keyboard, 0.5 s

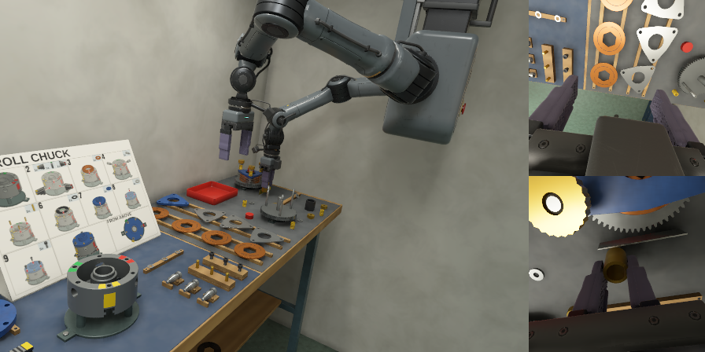R 76 472 1509, 0 100 0, 48 0 88, 27. L -53 246 1045, 0 100 0, 48 0 88, 94. Base. Camera 1376, 4 28 96, 99 -14 0

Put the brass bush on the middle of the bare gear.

R> d20 r53 s98 x10
